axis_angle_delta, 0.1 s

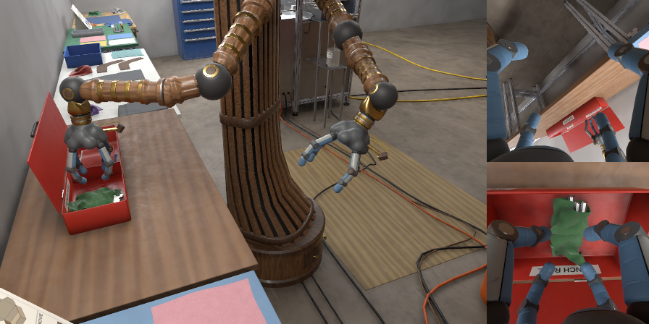R -292 -838 971, 1 -6 -100, 5 -100 6, 74, tips 0 -48 178, 47 0 178, 0 46 178, -46 0 178. L 407 -547 990, -44 -40 -81, 69 -72 -2, 160, tips 0 89 179, 90 0 179, 0 -90 179, -90 0 179. Base. Camera 643 -1505 1599, -41 76 -51, 89 46 -3

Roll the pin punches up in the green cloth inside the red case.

right position: -0.8 0.6 -0.9; rotation: -0.56 -0.83 0.00 3.5; gripper: 7.3; thumb: 0.0 0.0 0.1; index: 0.0 0.0 0.1; middle: 0.0 0.0 0.1; ring: 0.0 0.0 0.1
left position: 0.0 0.0 0.0; rotation: -0.55 -0.83 -0.01 0.1; gripper: 15.9; thumb: 0.0 0.0 0.0; index: 0.1 0.0 -0.1; middle: 0.0 0.1 0.0; ring: 0.0 0.0 -0.1
base: 0.0 0.0 0.0
